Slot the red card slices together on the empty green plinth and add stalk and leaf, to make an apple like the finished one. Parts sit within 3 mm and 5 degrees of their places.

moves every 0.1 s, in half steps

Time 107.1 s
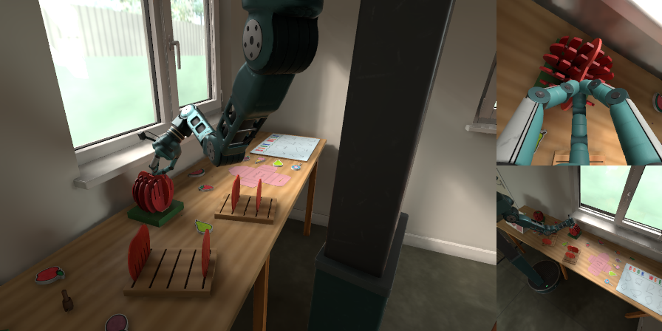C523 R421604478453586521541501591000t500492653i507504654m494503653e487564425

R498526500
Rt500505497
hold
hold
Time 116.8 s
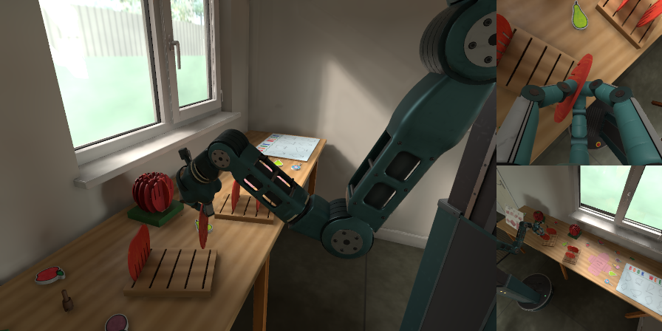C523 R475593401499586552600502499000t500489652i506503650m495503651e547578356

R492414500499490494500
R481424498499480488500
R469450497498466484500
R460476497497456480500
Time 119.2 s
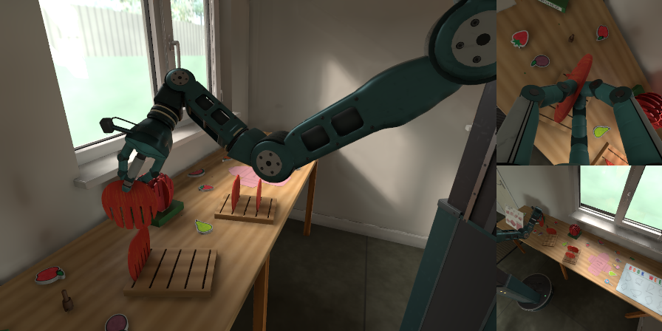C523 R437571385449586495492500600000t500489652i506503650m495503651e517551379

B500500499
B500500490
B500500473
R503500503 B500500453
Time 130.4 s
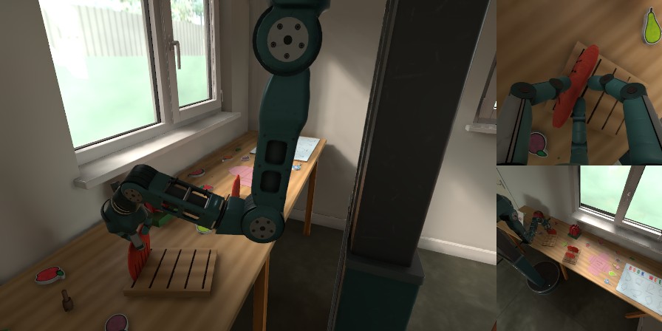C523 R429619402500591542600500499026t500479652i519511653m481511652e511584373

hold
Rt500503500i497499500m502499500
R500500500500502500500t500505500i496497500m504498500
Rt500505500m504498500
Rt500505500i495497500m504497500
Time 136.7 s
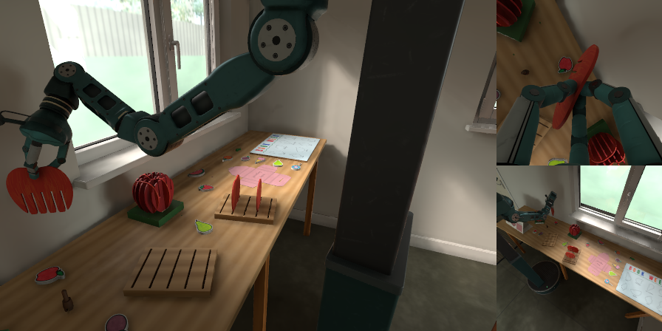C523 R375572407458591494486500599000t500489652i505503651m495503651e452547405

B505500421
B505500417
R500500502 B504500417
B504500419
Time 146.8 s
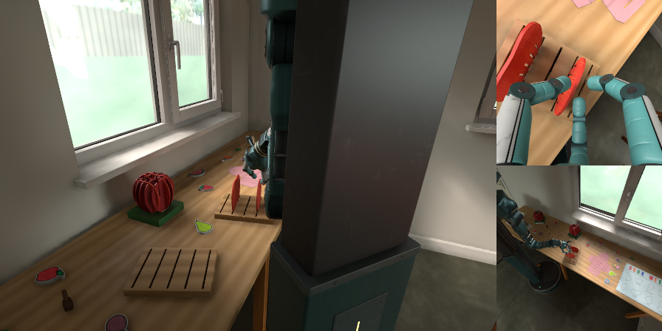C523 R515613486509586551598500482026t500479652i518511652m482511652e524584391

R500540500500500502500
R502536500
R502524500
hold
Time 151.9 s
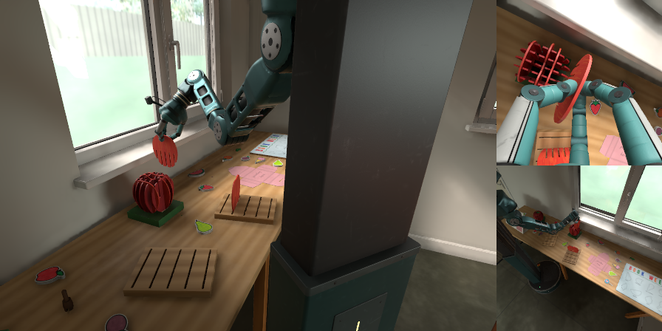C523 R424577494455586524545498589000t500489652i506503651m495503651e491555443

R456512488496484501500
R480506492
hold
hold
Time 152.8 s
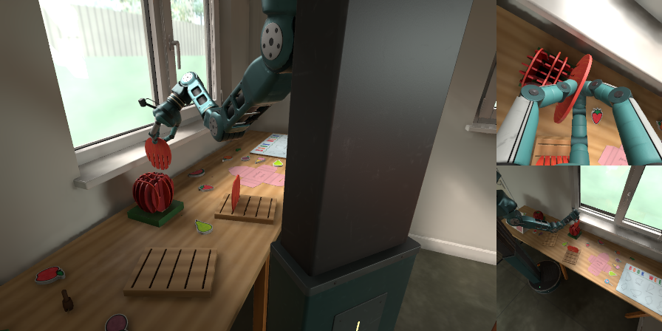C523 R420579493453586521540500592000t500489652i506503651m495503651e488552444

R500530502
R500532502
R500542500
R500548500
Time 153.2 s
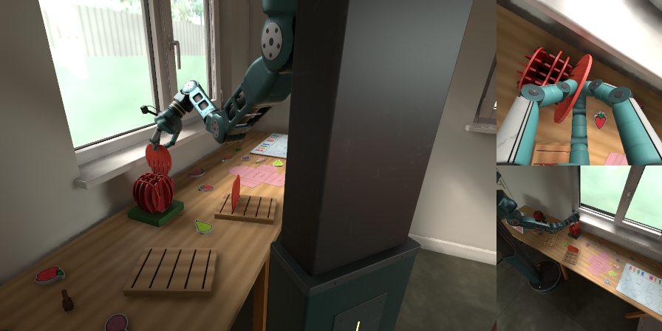C523 R419586493451585520540502592000t500489652i506503651m495503651e489553444

R502548500m526485477
R500542500
R500526500
hold
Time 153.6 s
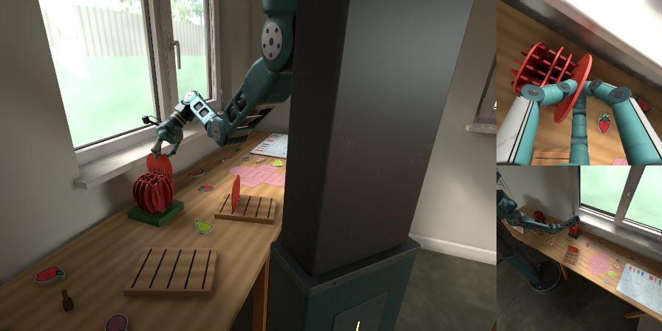C523 R420594493451585520540502592000t500489652i506503651m495503651e489555442

hold
hold
R500510500
R500520500
R502528500
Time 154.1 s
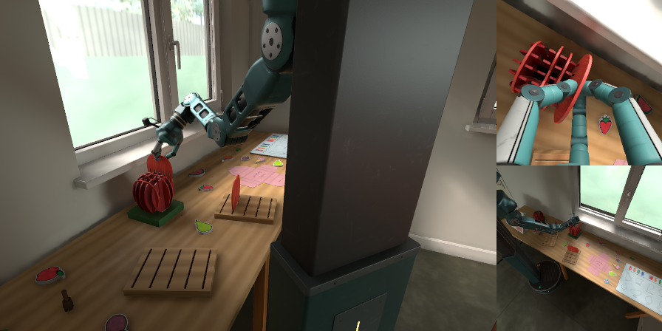C523 R420596493451585520540502592000t500489652i506503651m495503651e490555442

R500530500
R500532500
R500534500
R500534500
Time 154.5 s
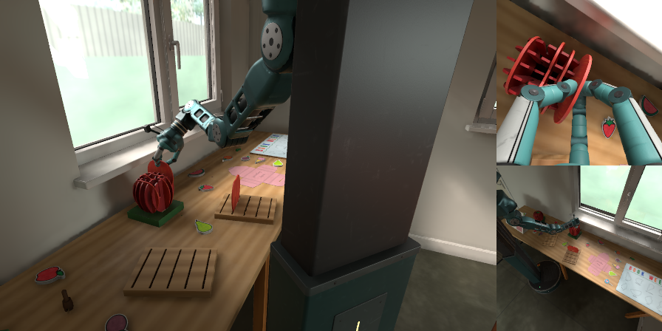C523 R420603493451585520540502592000t500489652i506503651m495503651e490556442

R500530500502498500500
R498518500
R498508499500500500500
hold
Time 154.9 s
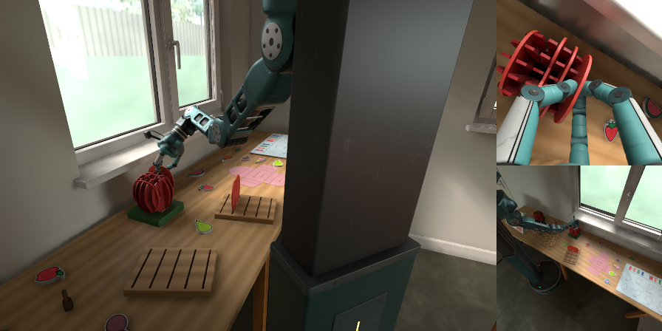C523 R420607493451585520539501592000t500489652i506503651m495503651e490556442

R500500500
Rt500518490i480488485m521488484
Rt500506497i493496496m508496496
Rt500499500i501500500m499500500
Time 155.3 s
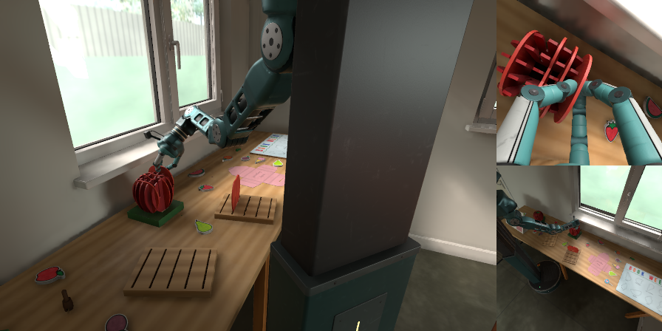C523 R420607493451585520540501592000t500488652i506503651m494503651e490556442

Rt500499500
Rt500499499i501501499m499501499
Rt500499499i501501499m499501499
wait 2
R500496500
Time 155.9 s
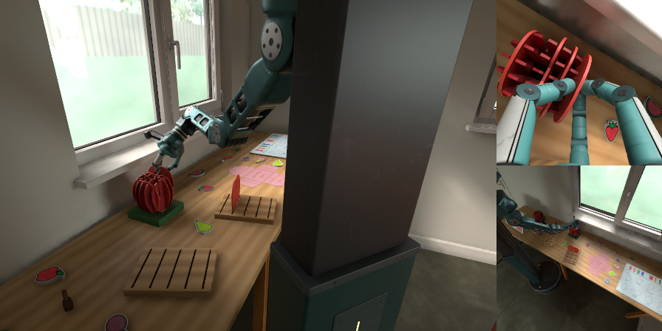C523 R420607493451585520540501592006t500485652i508505650m492505651e490556442

R500486500
R500474500
R500464500
R498462500t500501501i501501502m500500501
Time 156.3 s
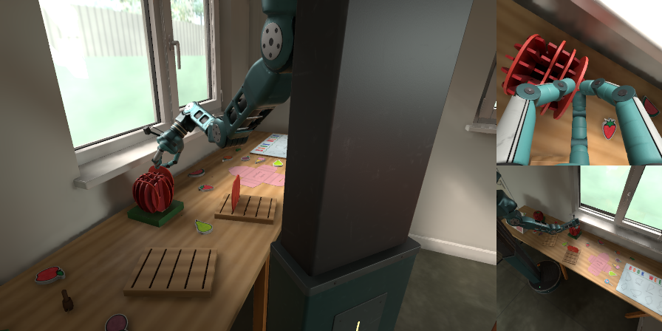C523 R419602493451585520540501592006t500485652i508505650m492505651e490556442

R487472497500500498500t500503501i500500502m502499501
R474486496501502496500t500503501i499499502
R479496497t500505500i497498501m503498501
R491506498t500505500i496498500m504498500
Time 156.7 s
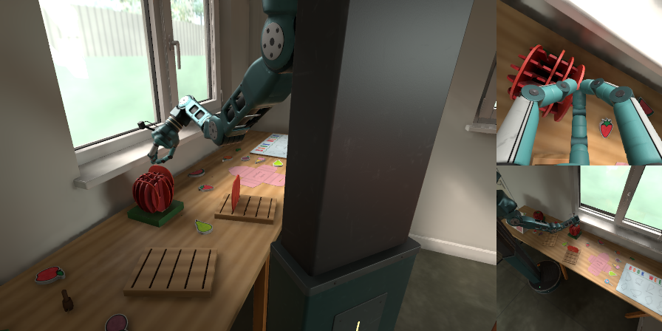C523 R416598492453586521540500592003t500488653i508505653m493504652e487554442

R500518500t500505500i495497500
R502528500t500505500
R502532500t500505497i492495495m508495495
R502534500t500505497i492496495m507496496
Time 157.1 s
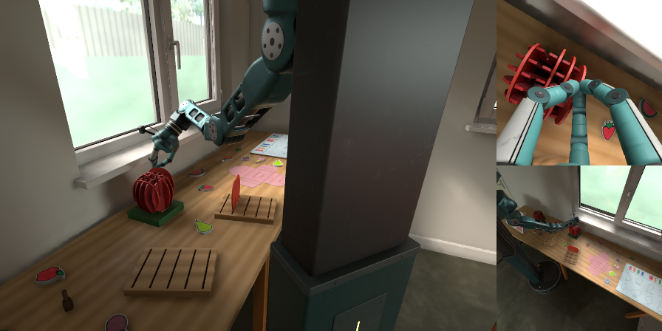C523 R416603492453586521540500592000t500492653i507504654m494504653e487554442

R500530500t500505497
R500524500t500505498i493496496
R500514500
hold
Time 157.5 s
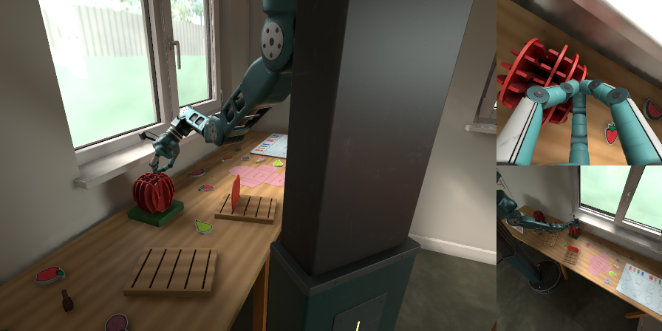C523 R416607492453586521540500592000t500492653i507504654m494503653e487554442

Rm506497497
hold
R500500500t500504498i494497496m505497497
R500482500t500500498i499499497m500500498
R507464503500504498500t500492500i507504499m492505500
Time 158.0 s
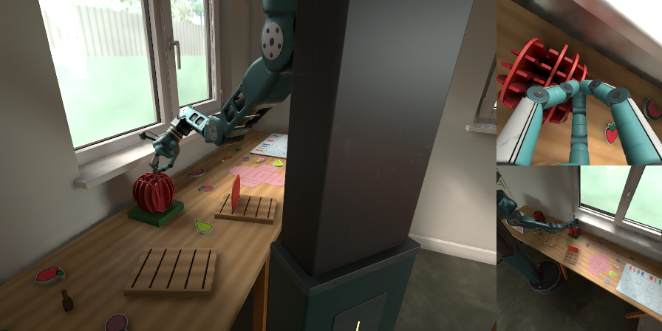C523 R416606492453586521540500592000t500491653i507504653m494504653e487554442

R534452513501518496500t500487500i512507500m487507500
R565454522501532494500i512507500m488507500
R588464527502544491500i508505500
R600476526502550491500
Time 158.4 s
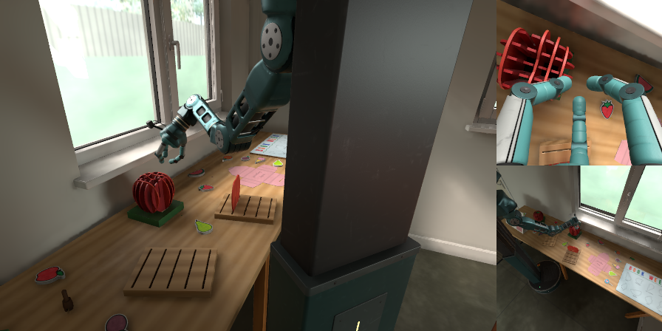C523 R428597497462587530558497581025t500479653i518511652m482510652e493561438

R607486518502554491500
R608492514503554493500
R608500506501554496500
R608510498501554498500i499499500m501500500
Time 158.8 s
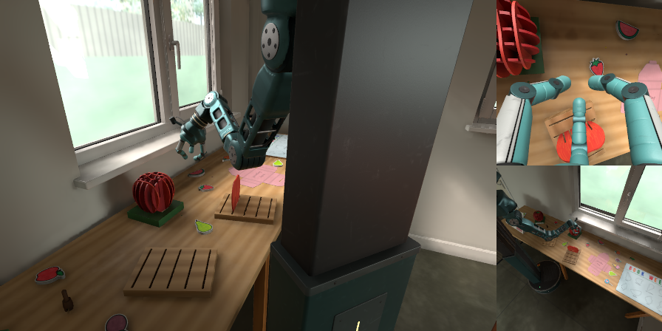C523 R451596500480588542584493554027t500479653i520511652m481511652e503570431

R608518489502556500500
R605526482504554501500
R601534475505552503500
R596542470505550505500
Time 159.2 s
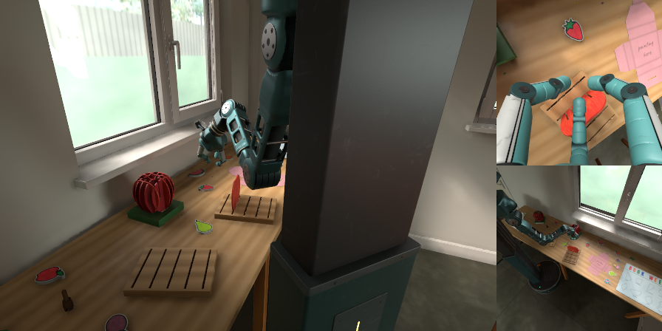C523 R474601497497587549598494517026t500479653i518511652m481511652e513578417

R587544468504548507500
R576542466504542507500
R557532472503532505500
R539524483503522503500
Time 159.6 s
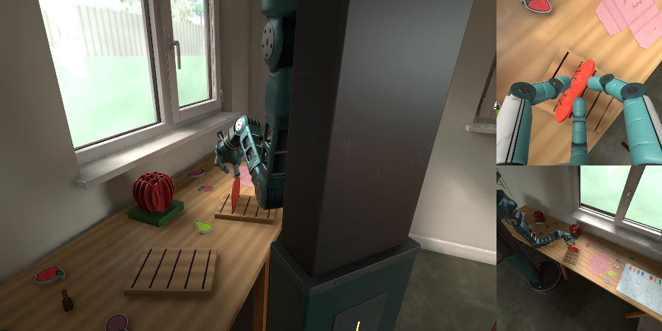C523 R490609491507586550599499487026t500479653i518511652m481511652e520583401

R519512492502512501500
R505506497
hold
hold
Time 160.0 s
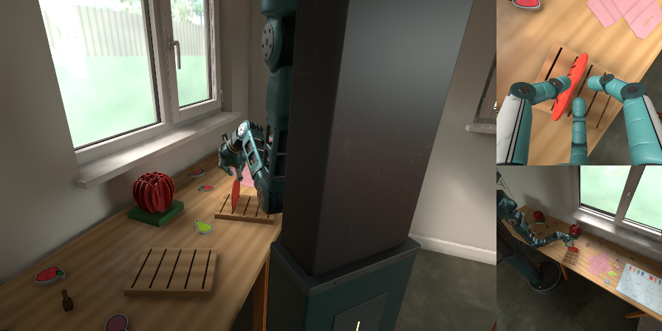C523 R492611490509586551598500482026t500479653i518511652m481511652e521583397

R500518500
R500536500
R500544500
R500538500
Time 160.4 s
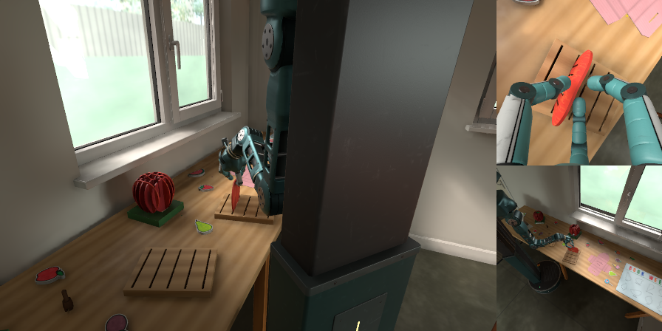C523 R492616490509586550598500482026t500479653i518511652m481511652e521584396

R502524500
hold
hold
Rt500503500i498499501m502499501
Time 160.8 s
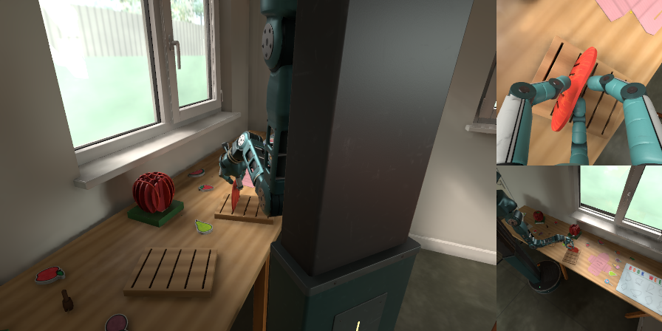C523 R493620490509586551598500482026t500479653i518511652m481511652e522584395

Rt500505500i496498501m504498501
Rt500505500i496498500m504498500
Rt500505500i495497500m505497500
Rt500505500i494497500m505497500
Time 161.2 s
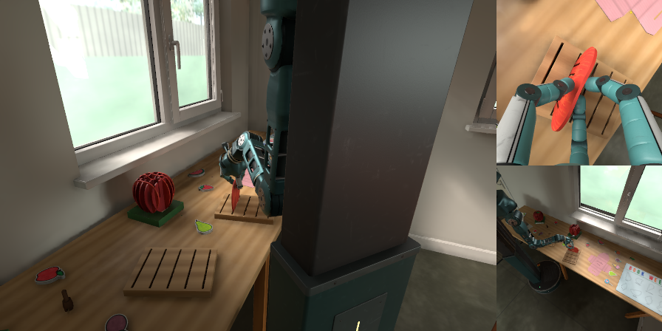C523 R493619490509586551598500482015t500485653i514508653m486508653e522584395

Rt500505500i495497500m505497500
Rt500505500i494497500m505497500
Rt500506499i494497499m505497499
Rt500500499i499499499m506497499
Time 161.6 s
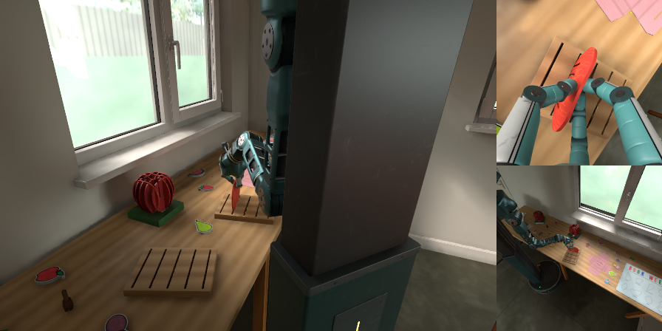C523 R493619490509586551598500482006t500488653i510506654m490506653e522584395

Rm506496499
Rt500503498i496498498m503498498
Rt500514494i485491492m511493492
Rt500523488i475486483m521488483
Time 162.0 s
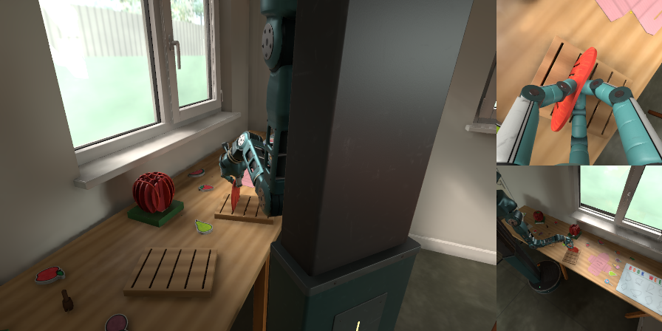C523 R493619490509586551598500482002t500488653i507504652m493504652e522584395

Rt500527483i471483476m528484476
Rm526484478
hold
Rt500525484i474484477m525485479
Ri474484477m525484479
Ri474484477m525484479
R500496500i474483477m524484479
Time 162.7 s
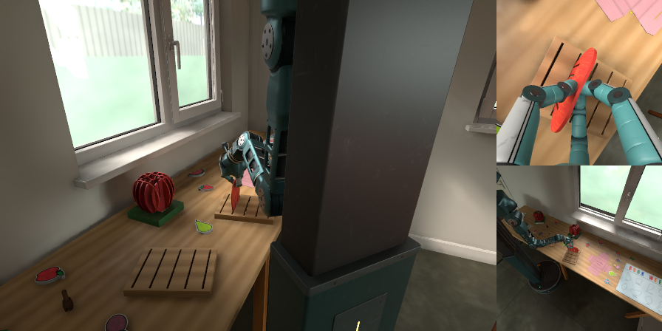C523 R493619490509586551598500482000t500489652i506503651m494503651e522584395

R500480500i474483477m524484479
R500460500i474483477m524484479
R500438500t500526484i474483477m524484479
R500422500i474483477m524484480
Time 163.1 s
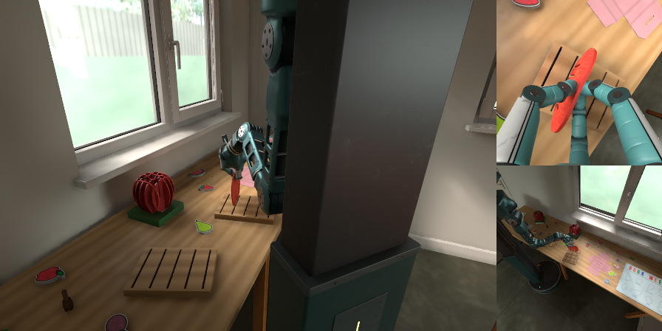C523 R493610490509586551598500482000t500489652i506503651m494503651e521583397

R500412500i474482477m524484480
R499410502i474482477m523483480
R500410502i474482477m523483480
R498410500500498500500i474482477m523483480
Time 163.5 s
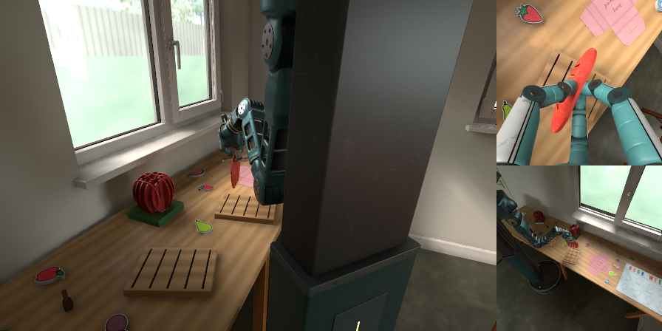C523 R493591490509586551598500482000t500489652i506503651m494503651e519582405

R488414503500494500500i475482477m523483480
R471418507498486499500i475482477m523483480
R442434514497470495500i475481477m523483480
R419450521496458493500i475481477m523483480
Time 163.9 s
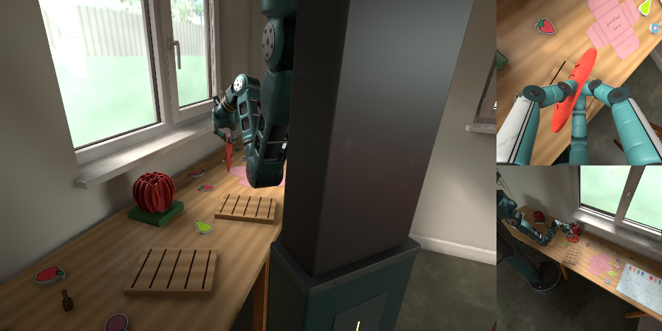C523 R484576492503586551600498498000t500489652i506503651m494503651e514577420

R402464519496450493500i475481477m522482480
R396470514499448494500i475481477m522482481
R395478506499448496500i475481477m522482481
R393484500497448497500i475481477m522482481
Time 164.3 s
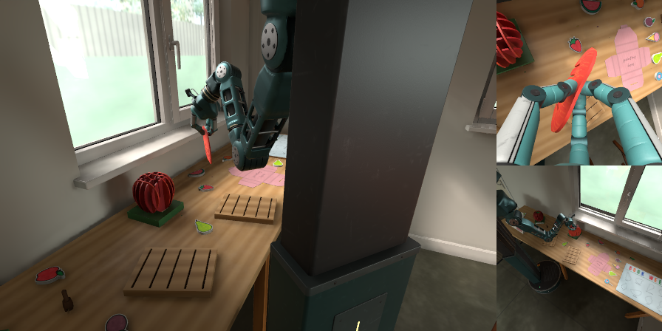C523 R462570494489587548594493534000t500489652i506503651m494503651e504569432

R393492492498448499500i475481477m522482481
R394500487498448500500i475480477m522482481
R397510479499450504500i475480477m521482481
R397516472499452504500i475480477m521482481
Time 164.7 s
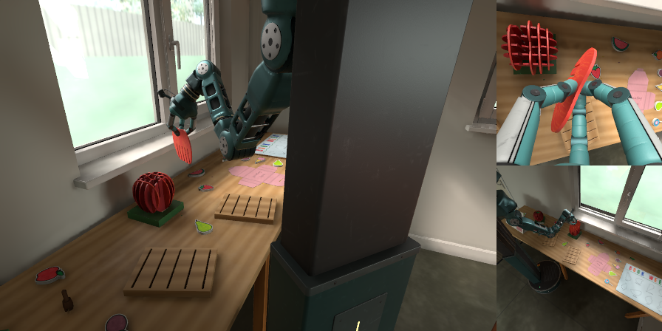C523 R439571490472588540575494566000t500489652i506503651m494503651e495563436

R400522466497452507500i475480477m521482481
R405524462497454507500i476480477m521482482
R415528462497458507500i476480477m521482482
R426526464497462507500i476480477m521482482
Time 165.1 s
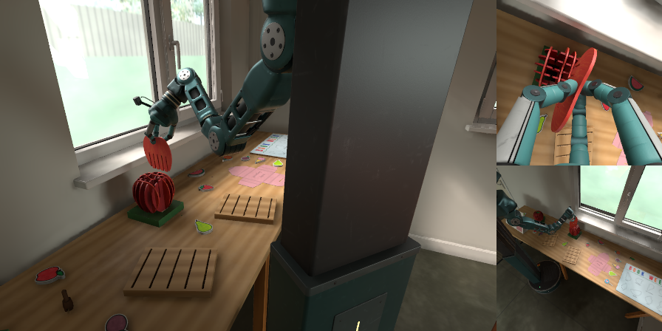C523 R420576482458587527551498586000t500489652i506503651m494503651e488560436

R446522469497472507500i476480477m521482482
R462514478499482504500i476480477m520482482
R481508490499490502500t500526483i476480477m520482482
Ri476480477m520482482
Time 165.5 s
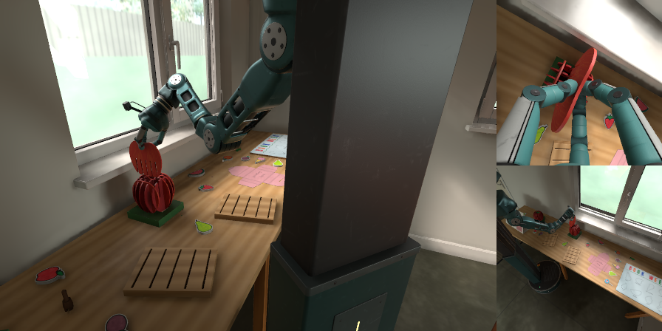C523 R413579478453586520540500592000t500489652i506503651m494503651e485558436

Ri476480477m520482482
Ri476480477m520482482
Ri476480477m520482482
Ri476479477m519482482
R500506500500500502500i476479477m519482483
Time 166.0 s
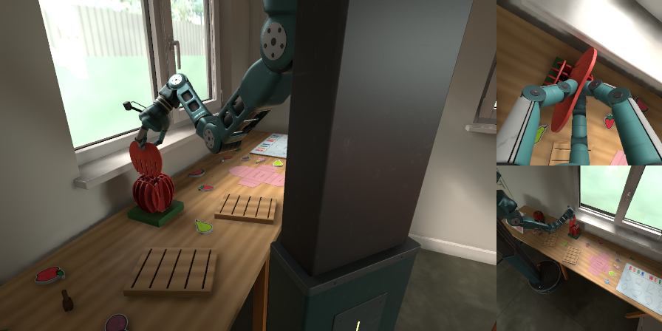C523 R413579478453586520540500592000t500489652i506503651m494503651e485558436

R500516500501500504500i476479477m519482483
R500526500i476479477m519482483
R500530500i477479477m519481483
R500536500i477479477m519481483
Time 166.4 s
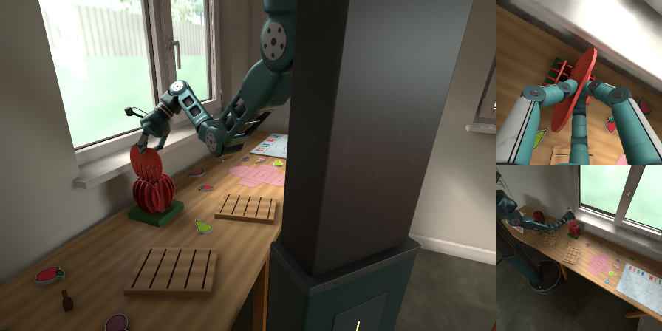C523 R413584478451585521540501592000t500489652i506503651m494503651e486560435

R500546500i477479477m518481483
R500550500i477479477m518481483
R500548500i477479477m518481483
R500534500t500527483i477479477m518481484
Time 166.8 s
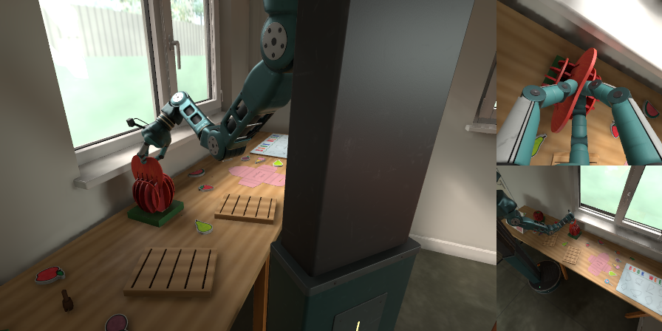C523 R413593478451585521540501592000t500489652i506503651m494503651e487562433

R500518500i477479477m518481484
Ri477479477m518481484
Ri477479478m517481484
Ri477479478m517481484
R500506500i477479477m517481484
